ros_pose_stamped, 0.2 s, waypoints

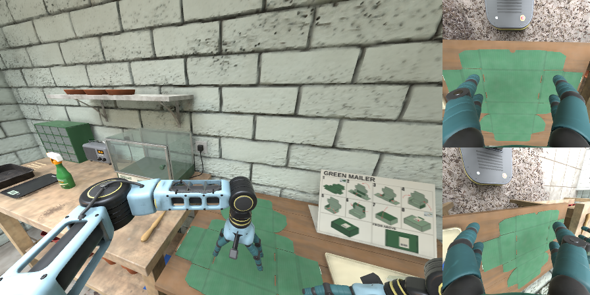R 367 -165 174, 1 50 -86, 0 86 50, 112, tips 19 -66 131, 19 66 131, -19 66 131, -19 -66 131. L 445 66 177, 0 0 -100, 0 100 0, 112, tips 19 66 131, 19 -66 131, -19 -66 131, -19 66 131. Base. Head 17 21. Camera 143 26 641, 89 27 -37, 29 -96 0
right_pose: {position: {x: 0.3672, y: -0.1654, z: 0.1739}, orientation: {x: 0.001, y: 0.966, z: 0.260, w: 0.003}}
right_gripper: {position: 0.1117}
right_thumb: {thumb_x: 0.0186, thumb_y: -0.0660, thumb_z: 0.1311}
right_index: {index_x: 0.0186, index_y: 0.0657, index_z: 0.1312}
right_middle: {middle_x: -0.0186, middle_y: 0.0658, middle_z: 0.1312}
right_ring: {ring_x: -0.0186, ring_y: -0.0658, ring_z: 0.1312}
left_pose: {position: {x: 0.4454, y: 0.0659, z: 0.1766}, orientation: {x: 0.000, y: 1.000, z: -0.001, w: 0.000}}
left_gripper: {position: 0.1117}
left_thumb: {thumb_x: 0.0186, thumb_y: 0.0660, thumb_z: 0.1311}
left_index: {index_x: 0.0186, index_y: -0.0661, index_z: 0.1311}
left_middle: {middle_x: -0.0186, middle_y: -0.0661, middle_z: 0.1311}
left_ring: {ring_x: -0.0186, ring_y: 0.0660, ring_z: 0.1311}
base: {forward: 0.0000, left: 0.0000, turn_left: 0.000}
head: {pan: 0.297, tilt: 0.374}

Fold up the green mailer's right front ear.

right_thumb: {thumb_x: 0.0186, thumb_y: -0.0658, thumb_z: 0.1312}
right_middle: {middle_x: -0.0186, middle_y: 0.0657, middle_z: 0.1312}
right_ring: {ring_x: -0.0186, ring_y: -0.0657, ring_z: 0.1312}
left_pose: {position: {x: 0.4454, y: 0.0659, z: 0.1766}, orientation: {x: -0.004, y: 1.000, z: 0.001, w: 0.000}}
base: {forward: 0.0370, left: 0.0174, turn_left: 0.002}
